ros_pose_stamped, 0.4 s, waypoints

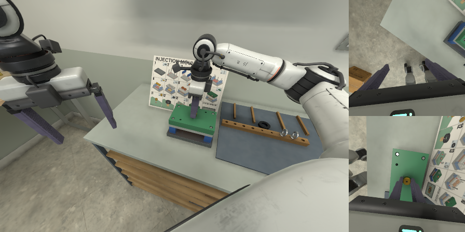R 461 -263 133, 0 0 -100, 75 -66 0, 27. L 436 115 223, 0 0 -100, 0 -100 0, 128. Base. Camera 145 -32 488, 65 -28 -70, -39 -92 0
right_pose: {position: {x: 0.4605, y: -0.2631, z: 0.1332}, orientation: {x: -0.912, y: -0.410, z: -0.002, w: 0.001}}
right_gripper: {position: 0.0268}
left_pose: {position: {x: 0.4358, y: 0.1153, z: 0.2232}, orientation: {x: 1.000, y: 0.001, z: 0.000, w: 0.000}}
left_gripper: {position: 0.1280}
base: {forward: 0.0000, left: 0.0000, turn_left: 0.000}

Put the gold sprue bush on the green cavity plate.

right_pose: {position: {x: 0.4602, y: -0.2640, z: 0.1352}, orientation: {x: -0.912, y: -0.410, z: -0.001, w: 0.002}}
right_gripper: {position: 0.0399}
left_pose: {position: {x: 0.4357, y: 0.1151, z: 0.2235}, orientation: {x: 1.000, y: 0.001, z: 0.000, w: 0.000}}
